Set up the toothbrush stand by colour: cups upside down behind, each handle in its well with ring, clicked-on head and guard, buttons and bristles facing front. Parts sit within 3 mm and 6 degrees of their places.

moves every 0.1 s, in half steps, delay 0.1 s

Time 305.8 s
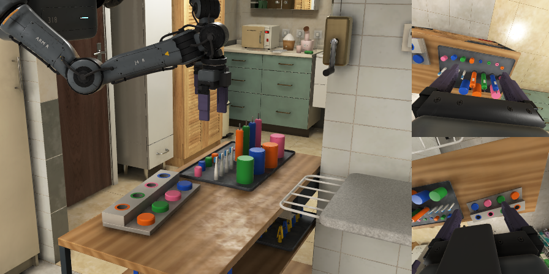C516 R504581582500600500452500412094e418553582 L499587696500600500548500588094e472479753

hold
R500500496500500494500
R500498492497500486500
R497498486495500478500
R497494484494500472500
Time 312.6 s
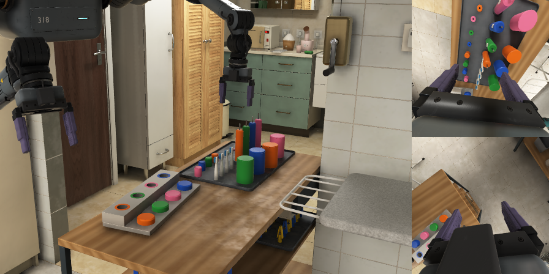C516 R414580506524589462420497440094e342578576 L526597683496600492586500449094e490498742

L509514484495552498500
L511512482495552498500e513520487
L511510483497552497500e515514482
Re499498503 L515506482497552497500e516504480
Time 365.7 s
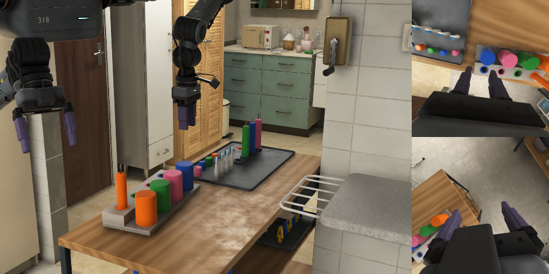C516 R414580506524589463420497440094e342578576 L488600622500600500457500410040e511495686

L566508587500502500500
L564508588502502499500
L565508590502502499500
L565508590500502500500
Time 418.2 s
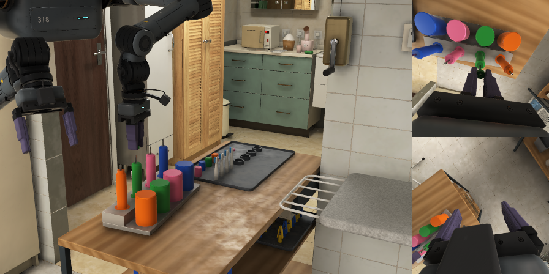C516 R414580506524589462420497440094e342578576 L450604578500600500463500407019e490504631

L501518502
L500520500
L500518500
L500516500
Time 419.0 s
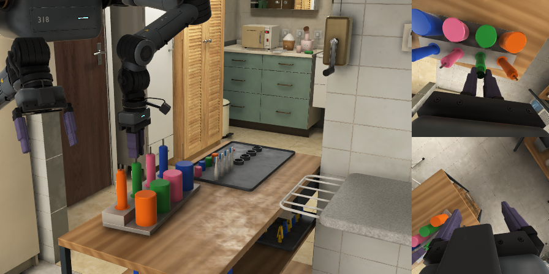C516 R414580506524589462420497440094e342578576 L450610579500600500463500407019e489508631

L500512500
L500524500
L498524501
L500516500
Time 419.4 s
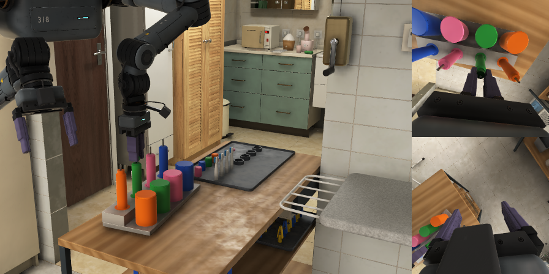C516 R414580506524589462420497440094e342578576 L450613579500600500463500407019e489511631

hold
hold
hold
L500500500500500500513
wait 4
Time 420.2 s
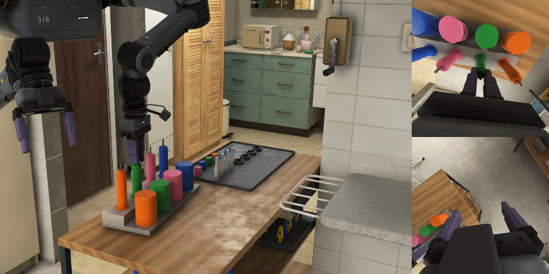C516 R414580506524589462420497440094e342578576 L450614579500600500463500407019e488511631

hold
L500486500
L500458500
L504432507
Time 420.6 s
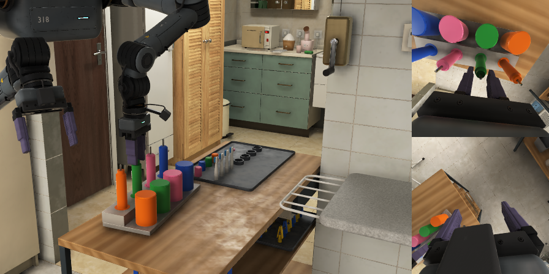C516 R414580506524589462420497440094e342578576 L450612579500600500463500407032e489509631

L512414521500502500500e527440523
L524418540e535428535
L538440563502502499500e541432553
L547474583e548460572
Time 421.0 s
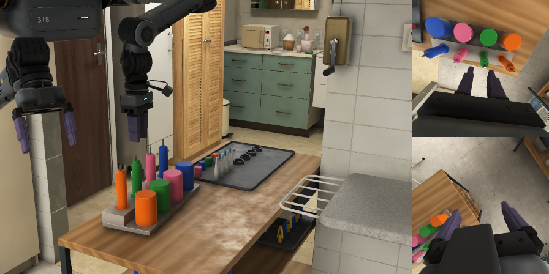C516 R414580506524589462420497440094e342579576 L454595585500600499462499408032e497495639

L549504589501502502500e548492585
L550526591e542506587
L550534591502504499500e539516588
L549534587e534524592
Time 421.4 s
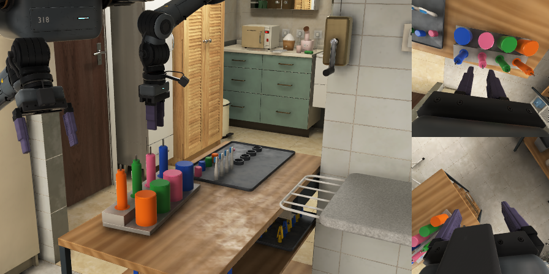C516 R414580506524589463420497440094e342578576 L465596605500600500461500408032e506495658

L549536587500502500500
L549534589500502500500
L549534589
L549536589500502500500
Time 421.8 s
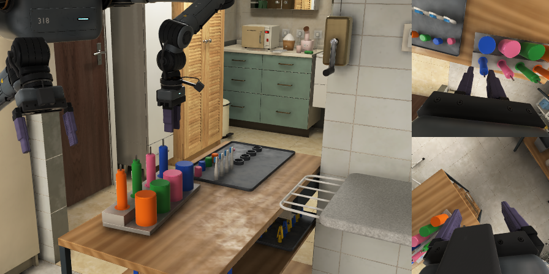C516 R414580506524589462420497440094e342579576 L475604624500600500459500409032e511500681

L551536588500502500500e498508600
L549534587500502500500
L549534587500502500500
L549536589e477520605
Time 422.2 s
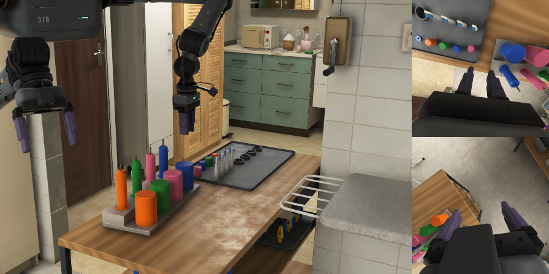C516 R414580506524589463420497440094e342578576 L486612643500600500457500410032e509502703

L551534586500502500500e470522603
L551534588
L551534588499502498500
L549534587
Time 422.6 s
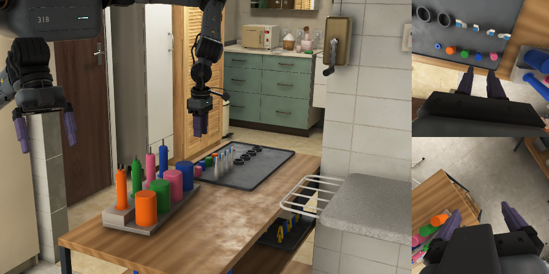C516 R414580506524589463420497440094e342578576 L496618660499600500456500410032e504504719

L549536587500502500500
L551534586500504500500
L551534588
L549534589500502500500
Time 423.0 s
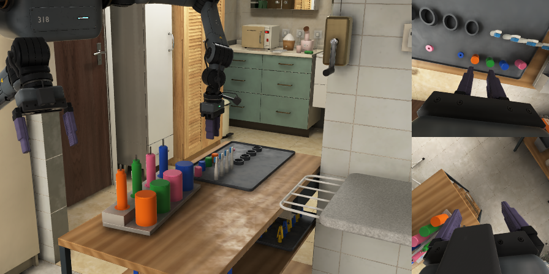C516 R414580506524589463420497440094e342578576 L508627682500600500454500411032e496504734

L549534587500502500500
L549536587
L549538587499502498500
L543536576
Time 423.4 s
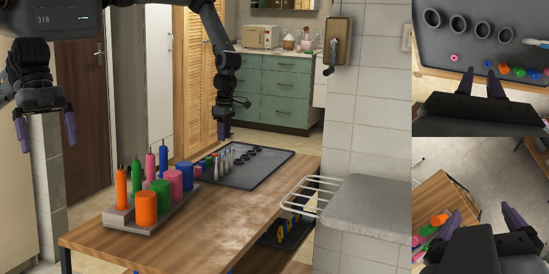C516 R414580506524589462420497440094e342578576 L518634699499600500453500412032e494505737

L534530556500502500500
L523524537
L512520523
L504514511
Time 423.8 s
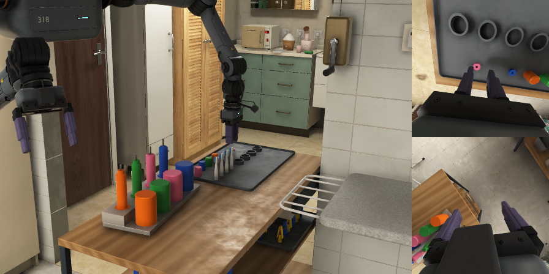C516 R414580506524589462420497440094e342578576 L525641712499600500452499412032e494507736

hold
L502500499
hold
hold
L499520498
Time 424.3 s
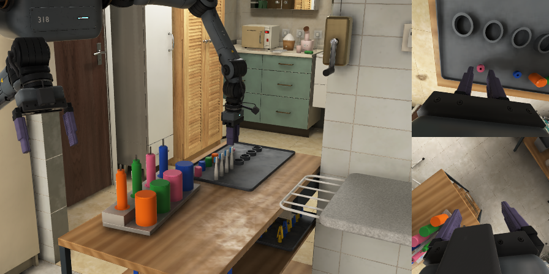C516 R414580506524589462420497440094e342578576 L526643714500600500452500412032e495508735

L499538498e511528477
L497538499e505528484
L498524501
L501510502
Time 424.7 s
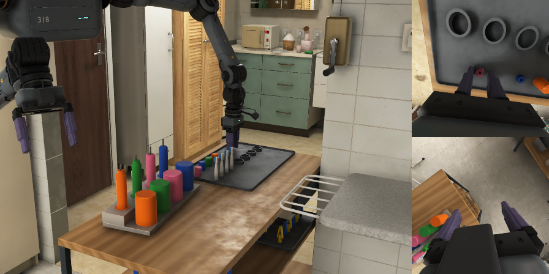C516 R414580506524589462420497440094e342578576 L526649714499600500452500412032e496513731

hold
L500500500
hold
L500500500500500500484
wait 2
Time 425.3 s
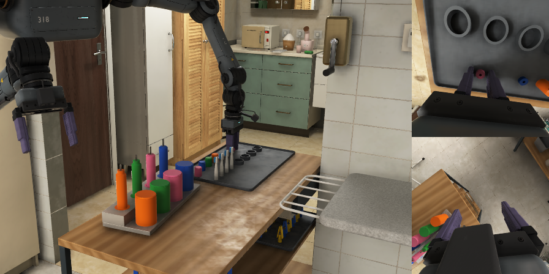C516 R414580506524589462420497440094e342578576 L526650714500600500452500412032e497513731

hold
hold
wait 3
L498474494
L492448484
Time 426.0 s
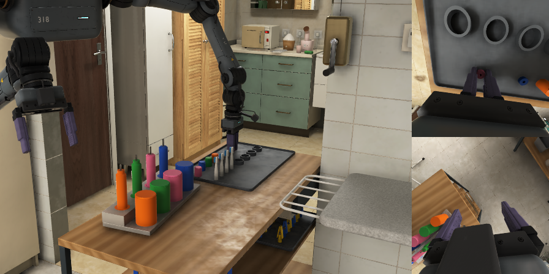C516 R414580506524589462420497440094e342578576 L526649714499600500452500412019e496512732

L478440459502498499500
L458446432500496500500
L449452414
L449456414500498500500
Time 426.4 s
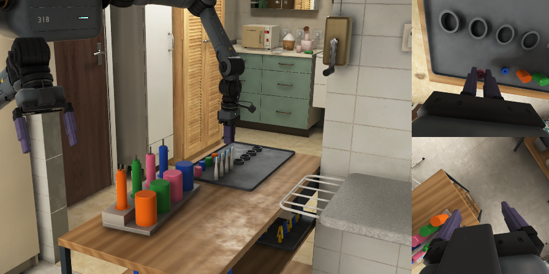C516 R414580506524589462420497440094e342578576 L519637702500600500454500411019e493506738

L449458412
L447460412501496502500
L449462412
L448462410500498500500
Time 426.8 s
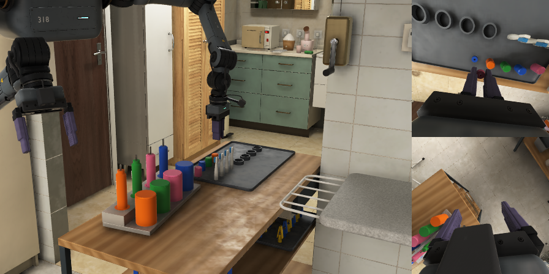C516 R414580506524589462420497440094e342578576 L508628683500600500456500410019e496506734

L446464411500498500500
L447464412500496500500e531510441
L448464410e534506433
L448466410501498502500
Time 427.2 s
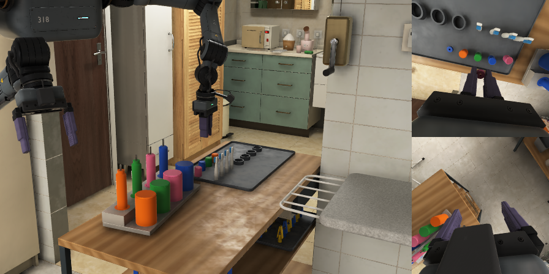C516 R414580506524589462420497440094e342578576 L496619664501600500457500410019e502508723

L446468411501498502500
L446466411500496500500
L446466411
L446468411e519504394
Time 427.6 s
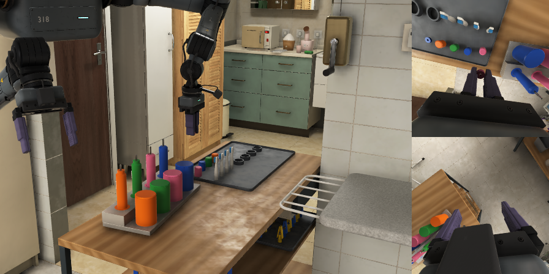C516 R414580506524589462420497440094e342578576 L485612644500600500459500409019e508511703

L446470411501498502500e514494387
L447470408501496502500e508482381
L446472409e500468375
L446474409500498500500e489462375
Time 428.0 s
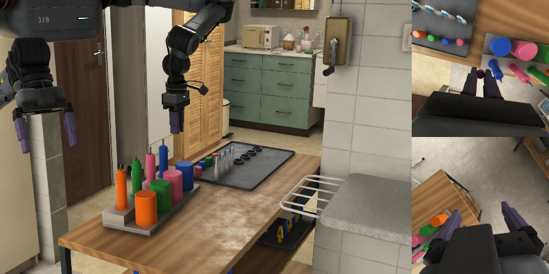C516 R414580506524589462420497440094e342578576 L473605624500600500461500408019e510507677

L446478409500496500500e477462377
L446484411e468476388
L456494426500498500500e469496415
L467504448e477504445
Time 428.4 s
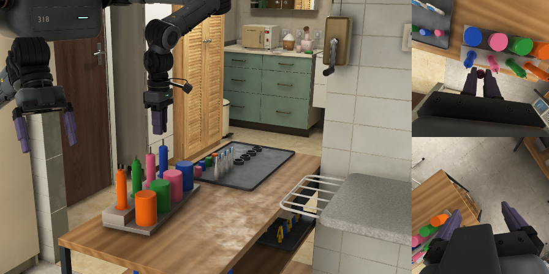C516 R414580506524589462420497440094e342578576 L461601604500600500463500407019e504502653

L481512469
L492516484
L498510494
hold
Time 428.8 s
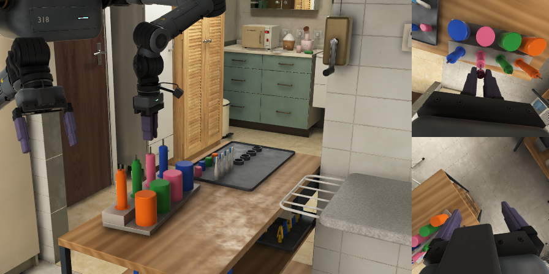C516 R414580506524589462420497440094e342578576 L458603598500600501463501407019e501504648

hold
L500510500
L500520500
L500522500
